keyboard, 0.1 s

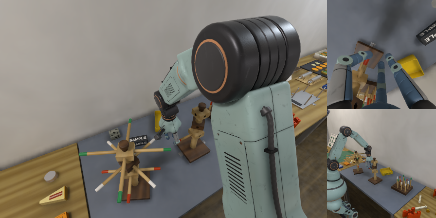R 39 586 449, 10 99 7, -44 -1 90, 29, tips 0 -32 146, 13 12 156, -16 8 155. Base. Head -29 42. Camera 729, 0 67 74, 100 0 0

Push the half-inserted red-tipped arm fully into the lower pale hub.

> d3 w2 x1
